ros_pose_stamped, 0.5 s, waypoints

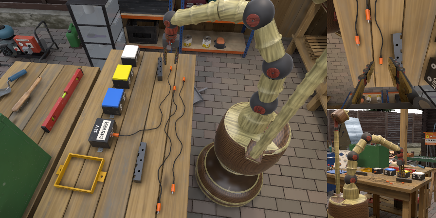R 606 -96 970, 5 -8 -100, 93 38 2, 46. Base. Camera 154 783 1776, 31 -52 -80, -88 -48 -2
pose: {position: {x: 0.6060, y: -0.0965, z: 0.9701}, orientation: {x: 0.557, y: 0.829, z: -0.018, w: 0.045}}
gripper: {position: 0.0457}
base: {forward: 0.0000, left: 0.0000, turn_left: 0.000}

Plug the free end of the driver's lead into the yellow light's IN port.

pose: {position: {x: 0.6058, y: -0.1063, z: 0.9671}, orientation: {x: 0.572, y: 0.819, z: -0.026, w: 0.038}}
base: {forward: 0.0001, left: -0.0001, turn_left: 0.000}
